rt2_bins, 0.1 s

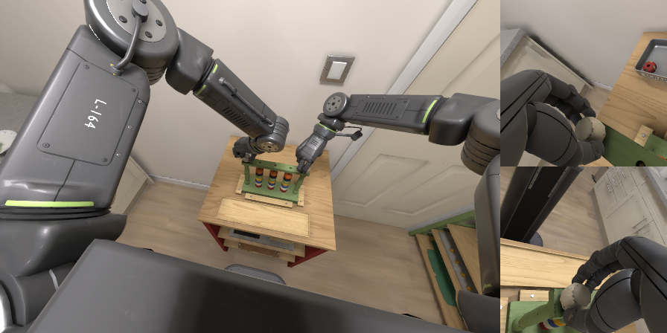R 486 -102 1009, 0 -1 -100, -82 57 0, 21, tips 12 22 104, 20 56 105, 5 56 104, -8 34 52, -17 32 47. L 487 104 1009, 0 0 -100, -46 -89 0, 21, tips 12 -23 104, 20 -56 105, 5 -57 105, -9 -34 52, -18 -34 47. Base. Head 12 54. Camera 128 15 1468, 57 12 -81, 21 -98 0

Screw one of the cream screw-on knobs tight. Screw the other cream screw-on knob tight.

0 128 128 128 128 127 87 235 128 128 128 128 128 128 128 128 129 128 128 128 128 128 128 128 127 128 128 128 89 236 128 128 128 128 128 128 128 128 128 128 128 128 128 128 128 128 128 128 128 128
